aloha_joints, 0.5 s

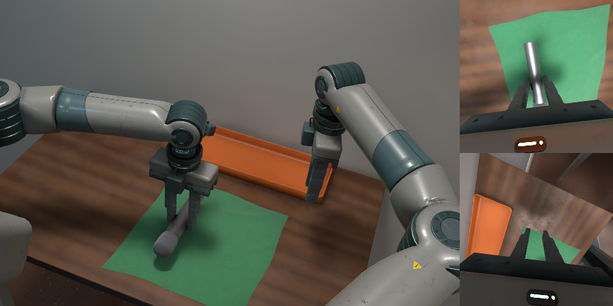R joints 101 36 -91 78 -83 97 -60, 703 -271 146, -1 0 -100, -98 -20 0, 34. L joints 91 12 -89 90 90 -91 75, 605 -25 46, 0 0 -100, -5 -100 0, 37. Torso joints 581. Camera -109 -301 909, 73 19 -66, 32 -94 8
[1.581, 0.213, -1.555, 1.570, 1.575, -1.589, 1.304, 0.29, 1.755, 0.635, -1.583, 1.356, -1.445, 1.696, -1.047, 0.26, 0.581]

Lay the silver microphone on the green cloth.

[1.550, 0.209, -1.574, 1.566, 1.544, -1.559, 1.295, 0.00, 1.736, 0.645, -1.600, 1.338, -1.463, 1.672, -0.811, 0.26, 0.580]
